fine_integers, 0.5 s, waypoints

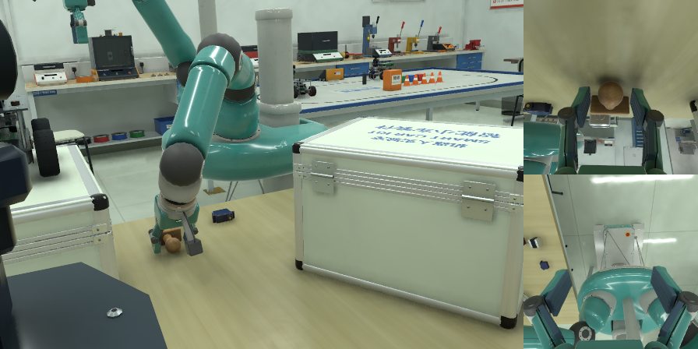R 434 70 408, 0 0 -100, 0 -100 0, 96. L 366 539 25, -1 -57 -82, 100 -1 0, 52. Camera 573 1409 420, -41 -87 -29, -90 44 -5
43359,6961,40773,-31414,-1,17,9599,36647,53862,2483,18854,18631,-5954,5180

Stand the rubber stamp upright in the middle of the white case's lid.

43284,6950,40806,-31414,0,9,9600,36650,53862,2283,18857,18646,-5918,1476
